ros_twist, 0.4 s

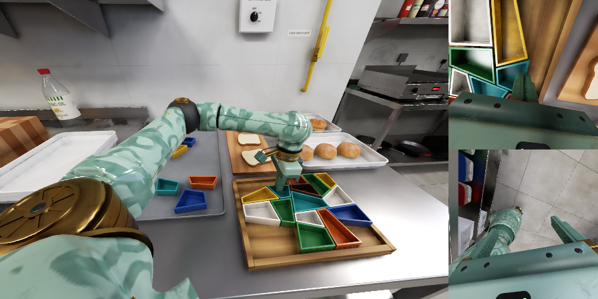R 348 -329 1087, 0 0 -100, -1 -100 0, 110. L 531 234 915, -1 -1 -100, 61 79 -2, 3. Base. Head 50 34. Camera 160 68 1304, 53 64 -56, 77 -64 0

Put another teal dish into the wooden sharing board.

right_twist: {linear: {x: 0.000, y: 0.000, z: 0.000}, angular: {x: 0.00, y: 0.00, z: 0.00}}
right_gripper: {position: 0.110}
left_twist: {linear: {x: -0.001, y: 0.002, z: -0.002}, angular: {x: 0.00, y: 0.00, z: 0.00}}
left_gripper: {position: 0.018}
cmd_vel: {linear: {x: 0.000, y: 0.000}, angular: {z: 0.000}}
head: {pan: 0.00, tilt: 0.00}
